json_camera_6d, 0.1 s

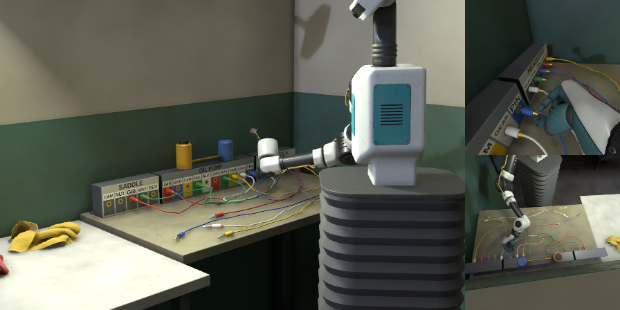R 107 73 2522, -46 61 64, 74 -14 66, 1, tips 15 34 124, 16 57 125, 6 43 72, -10 41 64, -21 39 58. Base. Camera 1442, -1 -98 -20
{"arm": {"position": [0.107, 0.073, 2.522], "rotation": [-0.495, -0.780, 0.382, 0.735, -0.142, 0.663], "gripper": 0.001, "thumb": [0.015, 0.034, 0.124], "index": [0.016, 0.057, 0.125], "middle": [0.006, 0.043, 0.072], "ring": [-0.010, 0.041, 0.064], "little": [-0.021, 0.039, 0.058]}, "base": [0.000, 0.000, 0.000]}

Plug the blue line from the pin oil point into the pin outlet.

{"arm": {"position": [0.105, 0.073, 2.523], "rotation": [-0.496, -0.779, 0.383, 0.735, -0.142, 0.663], "gripper": 0.000, "thumb": [0.015, 0.035, 0.124], "index": [0.015, 0.057, 0.125], "middle": [0.006, 0.043, 0.074], "ring": [-0.010, 0.041, 0.066], "little": [-0.021, 0.039, 0.060]}, "base": [0.000, 0.000, 0.000]}
